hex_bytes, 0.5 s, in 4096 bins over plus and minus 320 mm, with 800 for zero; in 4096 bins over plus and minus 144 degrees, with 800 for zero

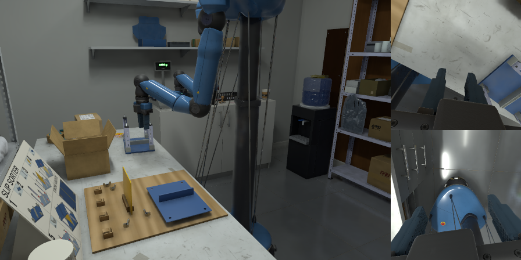R -107 385 1843, 0 100 0, 79 0 61, 94. L -260 369 1330, 0 100 0, -73 0 69, 31. Base. Camera 573, 0 28 96, 100 0 0

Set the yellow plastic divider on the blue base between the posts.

800800800800800800000A3B5EC8307FF8006E6AAE800800800
